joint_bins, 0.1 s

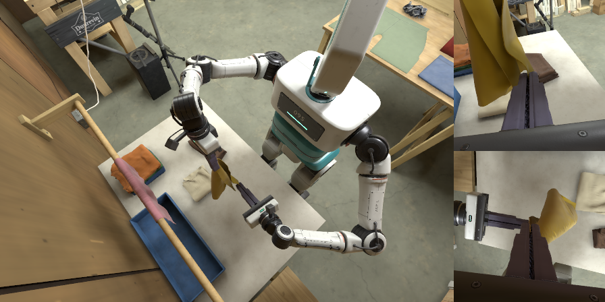R joints 107 21 -70 73 108 -104 -118, 490 -46 436, 1 30 -95, -2 -95 -30, 2. L joints 45 45 -49 102 118 -60 -63, 431 20 235, -7 -93 -37, -100 8 0, 2. Torso joints 397. Base. Camera 611 214 1152, -24 -35 -91, -78 62 -4

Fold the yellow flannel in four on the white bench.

129 128 127 129 127 129 139 8 133 131 128 130 127 126 134 0 128 128 128 128
